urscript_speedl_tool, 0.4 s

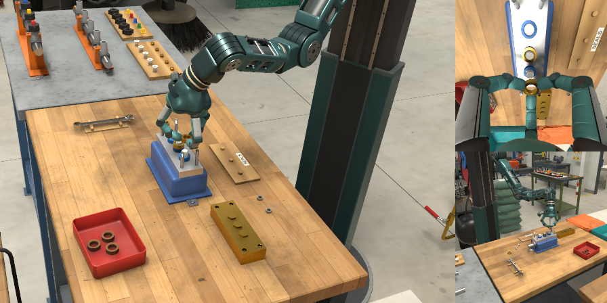R -35 672 1040, 1 100 0, 99 -1 -11, 21, tips 0 -19 136, 17 10 136, -15 9 136. Base. Camera 807, 5 55 83, 100 -9 0

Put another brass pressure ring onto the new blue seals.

speedl(in_tool([0.004, -0.008, 0.042, 0.00, 0.00, 0.00]), a=5)
rq_move(244)
set_thumb([0.000, 0.000, 0.000])
set_index([0.000, 0.000, -0.002])
set_middle([0.000, 0.000, 0.000])
set_base([0.000, 0.000, 0.000])
